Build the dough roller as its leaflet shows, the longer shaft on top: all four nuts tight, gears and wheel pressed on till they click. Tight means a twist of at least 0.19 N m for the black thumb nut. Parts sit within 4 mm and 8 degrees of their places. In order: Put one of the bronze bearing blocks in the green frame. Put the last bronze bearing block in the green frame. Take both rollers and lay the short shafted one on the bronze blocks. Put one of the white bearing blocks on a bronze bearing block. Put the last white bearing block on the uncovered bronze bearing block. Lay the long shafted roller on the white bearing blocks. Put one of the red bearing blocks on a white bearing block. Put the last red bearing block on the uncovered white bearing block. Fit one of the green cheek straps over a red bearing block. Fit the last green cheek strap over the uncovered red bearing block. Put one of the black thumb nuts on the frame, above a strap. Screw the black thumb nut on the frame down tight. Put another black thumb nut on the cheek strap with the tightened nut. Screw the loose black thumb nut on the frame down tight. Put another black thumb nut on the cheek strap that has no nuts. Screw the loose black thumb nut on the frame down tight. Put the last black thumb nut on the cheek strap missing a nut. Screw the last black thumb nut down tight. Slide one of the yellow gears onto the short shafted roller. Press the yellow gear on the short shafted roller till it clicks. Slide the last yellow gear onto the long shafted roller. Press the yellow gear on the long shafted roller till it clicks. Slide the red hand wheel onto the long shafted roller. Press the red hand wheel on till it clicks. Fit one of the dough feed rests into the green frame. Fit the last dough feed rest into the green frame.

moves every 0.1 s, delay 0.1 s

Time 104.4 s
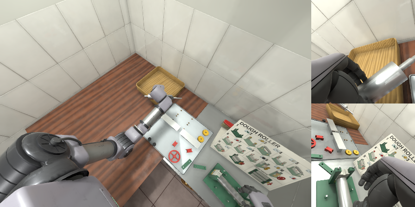C563 R608686214496600500511500599031t515524624i523570625m505571626r487573622l466576609e559632127 L510689360500600500490500400037t516484624i522432626m505433625r488457555l472460551e461650269 E543563

R486496512500517499500
R486495511500517499500l501497500
R486496511499517499500l501497500
R487496511499516499500
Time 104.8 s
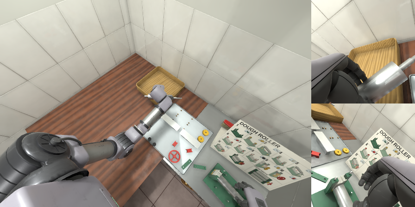C563 R602684219498600501536500593031t515524624i523570625m505571626r487570622l467573609e546640132 L510689360500600500490500400037t516484624i522432626m505433625r488457555l472460551e461650269 E543563

R488496511499515499500
R488496510499515499500
R488496510499515499500
R489496510499514499500 Lt505448478m500525487
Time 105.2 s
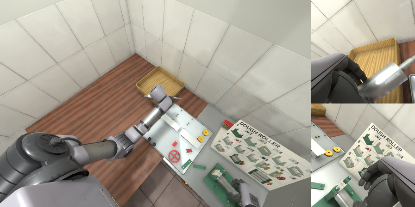C563 R596682223499600500557500582031t515524624i523570625m505571626r487570622l467571609e530650144 L510689360500600500490500400037t516484624i522432626m505433625r488457555l472460551e461650269 E543563

R490496508499512499500
R494498505500507500500
R499500502500502500500
hold
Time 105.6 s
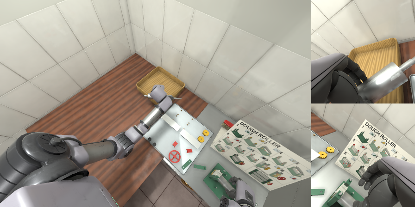C563 R593681226500600500569500573031t515524624i523570625m505571626r487570622l467571609e518653157 L510689360500600500490500400037t515484624i522433626m505433625r488457555l472460551e461650269 E543563

R500500501
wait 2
L500497501
L500497502
hold
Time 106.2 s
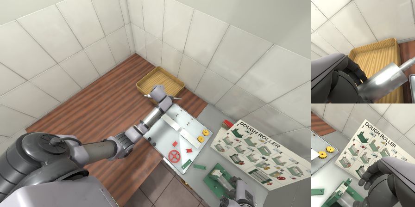C563 R593681226500600500568500573031t515524624i523570625m505571626r487570622l467571609e518654157 L510689360500600500490500400037t515484624i522433626m505433625r488457555l472460551e461650269 E543563

hold
hold
hold
B498497494
B496491484
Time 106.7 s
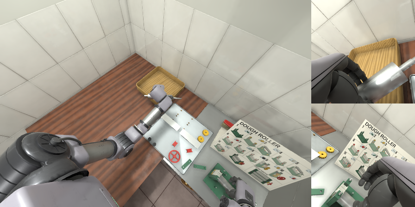C563 R593681225500600500568500573031t515524624i523570625m505571626r487570622l467571609e518654157 L510689361500600500490500400037t515484624i522433626m505433625r488457555l472460551e461650270 E543563

B493483472
B490476462
L501497499 B487471452
B484466442
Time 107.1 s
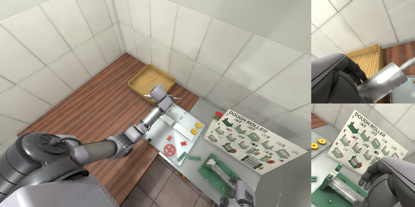C563 R595678230500600500569500572031t515524624i523570625m505571626r487570622l467571609e519650164 L513686366500600500489500401037t514484624i522433626m505433625r488457555l472460551e462647276 E543563

B482462436
B481459431
L500497501500499500500 B479456424
B478455422
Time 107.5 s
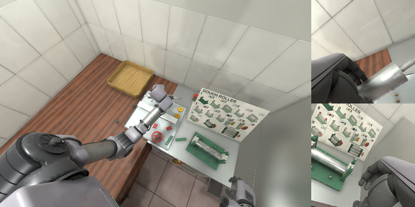C564 R591685217500600500571500570031t515524624i523570625m505571626r487570622l467571609e514657155 L514693356500600500487500401037t514484624i522433626m505433625r488457555l472460551e459654268 E543563

B478455422
B478455423
B479456425
B480459430
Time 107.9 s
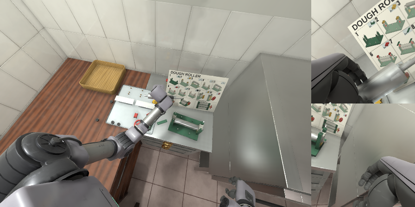C563 R594684220500600500570500571031t515524624i523570625m505571626r487570622l467571609e517657157 L515692358500600500488500401037t514484624i522433626m505433625r488457555l472460551e461653270 E543563

B482462434
B484466443
B487471452
B490477460
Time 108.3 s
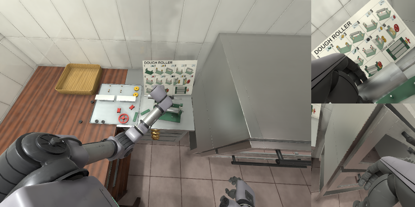C564 R590682223500600500570500572031t515524624i523570625m505571626r487570622l467571609e514654159 L510690360500600500489500401037t514484624i522433626m505433625r488457555l472460551e458651271 E543563

B493483471
B495489482
hold
hold
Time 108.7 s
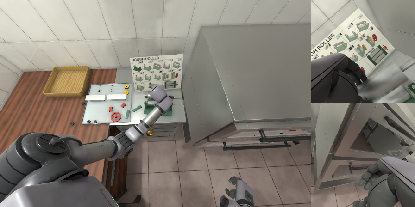C563 R590681225500600500569500573031t515524624i523570625m505571626r487570622l467571609e514653158 L508689361500600500491500400037t514484624i522433626m505433625r488457555l472460551e459649271 E543563

hold
hold
hold
hold
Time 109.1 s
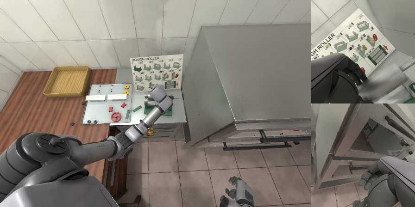C563 R590681226500600500569500573031t515524624i523570625m505571626r487570622l467571609e514653158 L507689361500600500491500400037t514484624i522433626m505433625r488457555l472460551e458649271 E543563

hold
L498500502
L497504503
L495512503500499500500
L496519503
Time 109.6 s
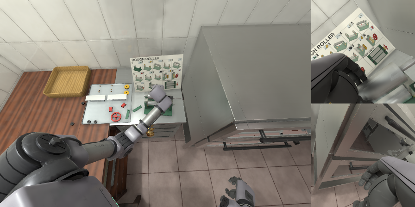C563 R590681226500600500569500573031t515524624i523570625m505571626r487570622l467571609e514653158 L506690362500600500491500400037t514484624i522433626m505433625r488457555l472460551e458650271 E543563

L497522502t508448478
L499521502
L500517501
L500511501
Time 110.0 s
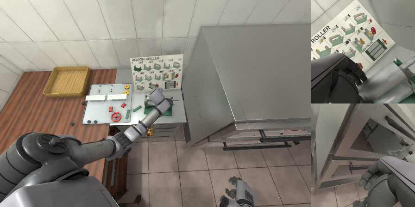C563 R590681226500600500569500573031t515524624i523570625m505571626r487570622l467571609e514653158 L505700363500600500492500400037t516484625i522432626m505433625r488457555l472460551e456650271 E543563

L500506501
L501505501
L501505501
L500505500
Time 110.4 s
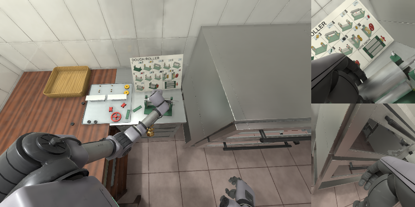C563 R590681226500600500569500573031t515524624i523570625m505571626r487570622l467571609e514653158 L505705363500600500492500400037t516484625i522432626m505433625r488457555l472460551e457650272 E543563

L500503501
L500501501
hold
L500498500
